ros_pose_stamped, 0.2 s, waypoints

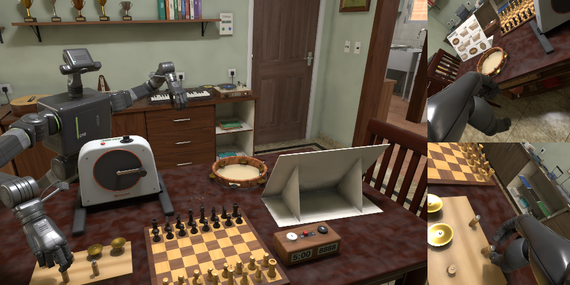R 610 -538 840, 0 0 -100, 99 -15 0, 20, tips 15 30 124, 24 65 125, 6 65 125, -10 40 66, -21 39 60. L 344 381 1010, 0 0 -100, -91 42 0, 52, tips 15 -14 124, 21 -80 126, 4 -80 125, -13 -81 122, -28 -83 109. Base. Camera 1290 -871 1450, -46 80 -38, 87 49 -2
right_pose: {position: {x: 0.6101, y: -0.5381, z: 0.8401}, orientation: {x: 0.760, y: 0.650, z: 0.001, w: 0.001}}
right_gripper: {position: 0.0201}
right_thumb: {thumb_x: 0.0150, thumb_y: 0.0295, thumb_z: 0.1240}
right_index: {index_x: 0.0238, index_y: 0.0646, index_z: 0.1253}
right_middle: {middle_x: 0.0062, middle_y: 0.0646, middle_z: 0.1254}
right_ring: {ring_x: -0.0096, ring_y: 0.0403, ring_z: 0.0659}
right_little: {little_x: -0.0210, little_y: 0.0392, little_z: 0.0598}
left_pose: {position: {x: 0.3437, y: 0.3815, z: 1.0103}, orientation: {x: -0.537, y: 0.844, z: -0.002, w: 0.002}}
left_gripper: {position: 0.0516}
left_thumb: {thumb_x: 0.0148, thumb_y: -0.0135, thumb_z: 0.1242}
left_index: {index_x: 0.0206, index_y: -0.0800, index_z: 0.1255}
left_middle: {middle_x: 0.0043, middle_y: -0.0801, middle_z: 0.1250}
left_ring: {ring_x: -0.0128, ring_y: -0.0805, ring_z: 0.1218}
left_little: {little_x: -0.0277, little_y: -0.0828, little_z: 0.1091}
base: {forward: 0.0000, left: 0.0000, turn_left: 0.000}

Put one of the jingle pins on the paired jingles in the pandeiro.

right_pose: {position: {x: 0.6104, y: -0.5384, z: 0.8280}, orientation: {x: 0.757, y: 0.654, z: 0.001, w: 0.000}}
right_gripper: {position: 0.0205}
right_thumb: {thumb_x: 0.0151, thumb_y: 0.0293, thumb_z: 0.1241}
right_index: {index_x: 0.0238, index_y: 0.0645, index_z: 0.1256}
right_middle: {middle_x: 0.0058, middle_y: 0.0648, middle_z: 0.1253}
right_ring: {ring_x: -0.0097, ring_y: 0.0397, ring_z: 0.0659}
right_little: {little_x: -0.0212, little_y: 0.0392, little_z: 0.0596}
left_pose: {position: {x: 0.3439, y: 0.3814, z: 1.0103}, orientation: {x: -0.537, y: 0.844, z: -0.002, w: 0.001}}
left_gripper: {position: 0.0518}
left_thumb: {thumb_x: 0.0149, thumb_y: -0.0133, thumb_z: 0.1242}
left_index: {index_x: 0.0206, index_y: -0.0802, index_z: 0.1255}
left_ring: {ring_x: -0.0128, ring_y: -0.0807, ring_z: 0.1218}
left_little: {little_x: -0.0276, little_y: -0.0830, little_z: 0.1090}
base: {forward: -0.0001, left: 0.0000, turn_left: 0.000}
